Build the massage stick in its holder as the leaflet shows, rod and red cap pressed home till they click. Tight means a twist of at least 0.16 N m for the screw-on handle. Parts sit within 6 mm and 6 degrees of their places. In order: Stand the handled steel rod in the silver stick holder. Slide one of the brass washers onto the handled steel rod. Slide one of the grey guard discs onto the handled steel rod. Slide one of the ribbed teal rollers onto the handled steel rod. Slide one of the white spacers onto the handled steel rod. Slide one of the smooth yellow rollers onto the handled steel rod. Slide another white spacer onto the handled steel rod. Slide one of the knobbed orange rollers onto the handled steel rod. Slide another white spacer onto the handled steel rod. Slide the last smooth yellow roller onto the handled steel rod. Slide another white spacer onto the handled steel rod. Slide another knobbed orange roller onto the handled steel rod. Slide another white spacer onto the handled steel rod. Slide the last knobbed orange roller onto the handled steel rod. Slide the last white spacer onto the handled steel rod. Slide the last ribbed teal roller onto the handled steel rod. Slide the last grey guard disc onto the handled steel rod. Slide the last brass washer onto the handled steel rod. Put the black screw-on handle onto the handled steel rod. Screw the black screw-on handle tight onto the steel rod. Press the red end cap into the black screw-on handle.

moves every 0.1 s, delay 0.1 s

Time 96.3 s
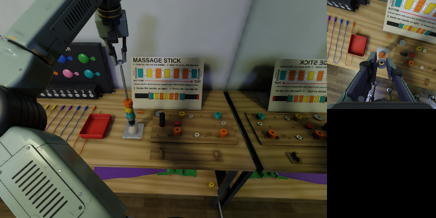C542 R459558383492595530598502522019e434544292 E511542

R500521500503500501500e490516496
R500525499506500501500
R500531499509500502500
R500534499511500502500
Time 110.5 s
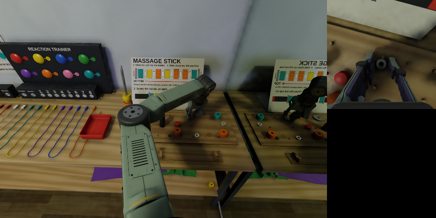C542 R537651408490597524597504524030e477588332 E511542

hold
R500501500500500499484
hold
hold
hold
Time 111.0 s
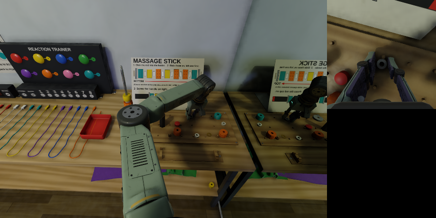C542 R537651408491597524597503524023e477588332 E511542

hold
hold
R500498500
R498484499
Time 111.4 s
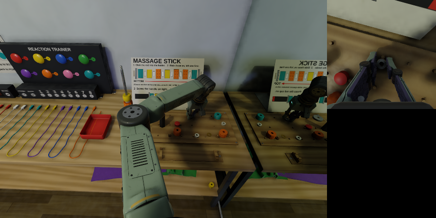C542 R537651408491597524597503524019e477588332 E511542

R494467499
R486454496
R476449493500500500500e477478492
R468449491501500500500e472478489
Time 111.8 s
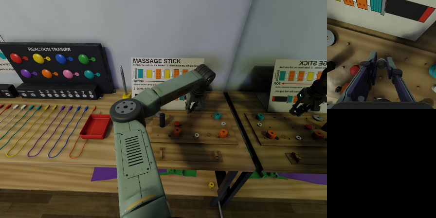C542 R533636407491596525597503523019e473582331 E511542

R463450489e471478487
R462452488
R461450488500500500500
R460451488
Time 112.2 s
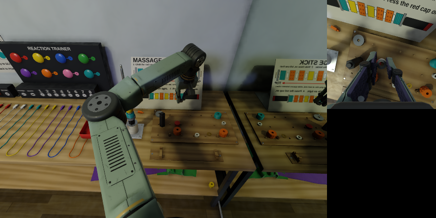C542 R518614402491596526597502523019e460572325 E511542

R461451489500500500500
R461451489
R461451488501501500500
R461452489e482470476
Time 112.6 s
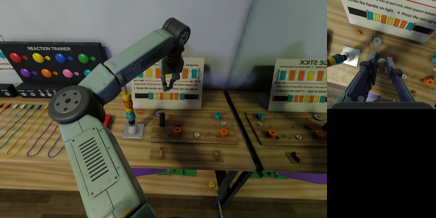C542 R501592396492596527597502523019e450561317 E511542

R462452489e486468476
R461451488
R461451488501500500500
R461454489
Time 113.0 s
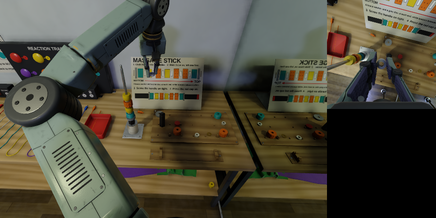C542 R484571391492596528597502522019e443550307 E511542

R462458489501500501500
R463468489
R464479489
R468488491
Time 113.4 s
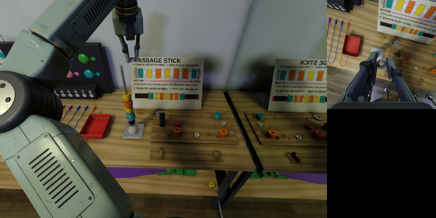C542 R468555386492595530598502522019e439542298 E511542

R474494492
R486498496
R495500499
hold
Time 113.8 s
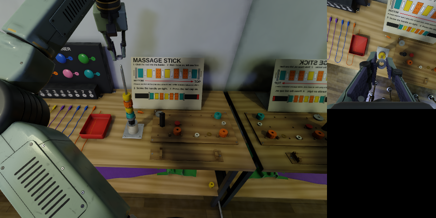C542 R459552383492595530598502522019e436542294 E511542

hold
R501508500
R501515500
R500519500
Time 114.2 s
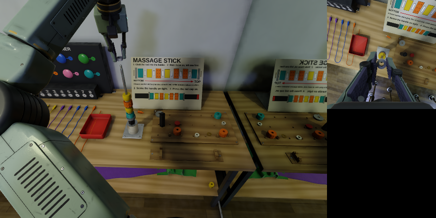C542 R459555383491595530598502522019e436542293 E511542

R499517500
R500518500501500500500
R500521499503500500500
R500526499507500501500
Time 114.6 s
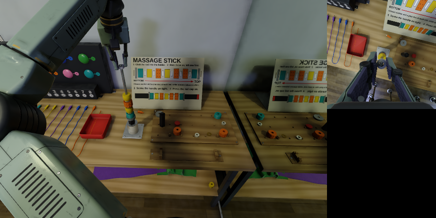C542 R459563383491595531597502522019e433546292 E511542

R500531499510500502500
R500535499511500502500
R500535499510501502500e483530484
R500537499506501501500
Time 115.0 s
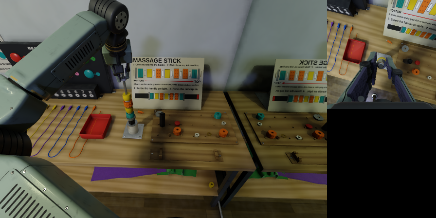C542 R459576383488589544597502523019e425555285 E511542

R500536500502500500500
R500528500
R500520500
R500510500
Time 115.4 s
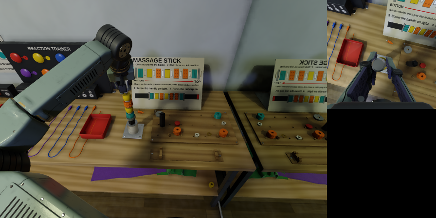C542 R459589382488587548597502522019e421565281 E511542

hold
hold
R500499500500500500529
hold
hold
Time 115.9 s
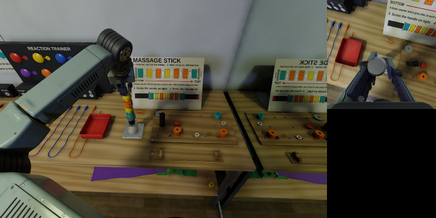C542 R459591382488587547597502522020e421566281 E511542

R500500500
hold
hold
hold
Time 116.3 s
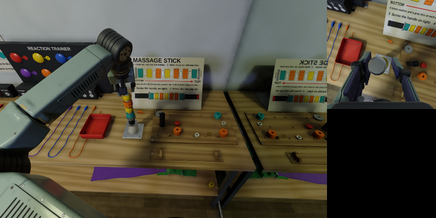C542 R459591382488587547597502522048e421566281 E511542

hold
R501500497
R504497483
R510496468500499500500
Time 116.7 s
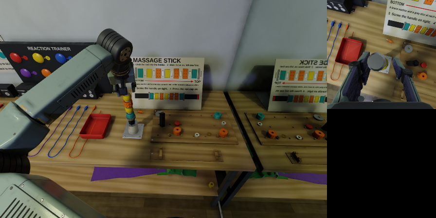C542 R460591381488587547597502522049e421566281 E511542

R521504468500495500500
R531516477500491500500
R541531492500487500500
R547540503499484499500e519502542
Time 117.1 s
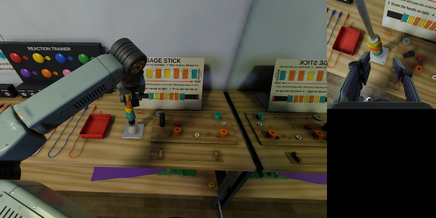C542 R470594370483587547595502531049e420565277 E511542

R550544508499482499500e526506552
R550544508500482500500e532508554
R550543508501483500500
R551544508500482499500e543500550
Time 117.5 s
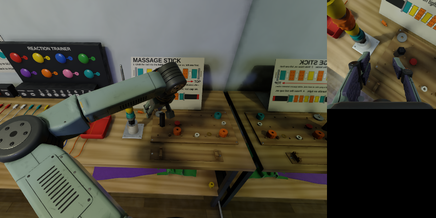C542 R491613373472587541584501555049e430567297 E511542

R549544509500481499500e547502547
R546543508501481499500e552500543
R538542506501486499500e543504532
R528535504501493499500
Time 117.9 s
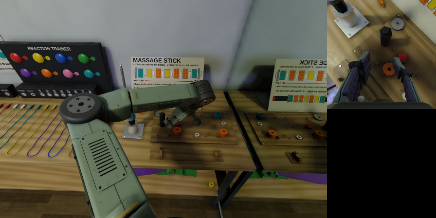C542 R511632377463587532566501575049e450568318 E511542

R515521502500498499500
hold
hold
R500499500
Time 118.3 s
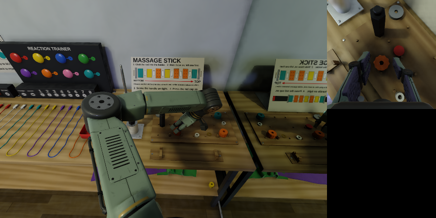C542 R517640378462587531563500578049e459571324 E511542

R500501500
R500507500
R500513500
R500516500
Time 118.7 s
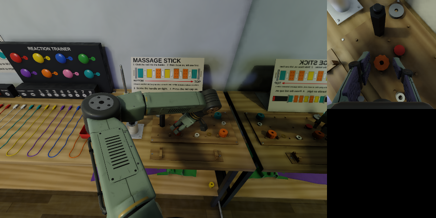C542 R517642378462587531563500578049e458572324 E511542

R500516500
R500511500
R500508500
hold
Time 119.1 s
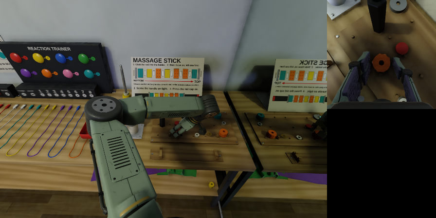C542 R517647378462587531563500578049e459575325 E511542

hold
hold
R500500500500500500484
hold
hold
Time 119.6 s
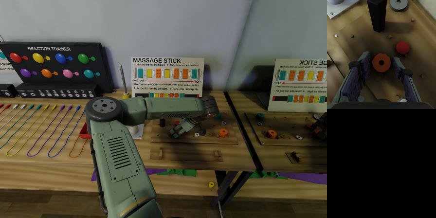C542 R517648378462587531563500578048e459575325 E511542

hold
hold
hold
hold
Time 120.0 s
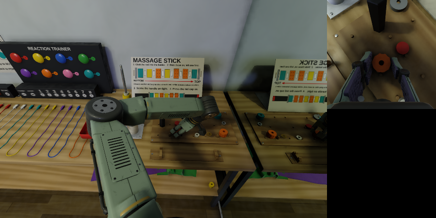C542 R517648378462587531563500578040e459575325 E511542

R500500500500500500504
R499491500
R498474500
R493458501500502500500e489481492
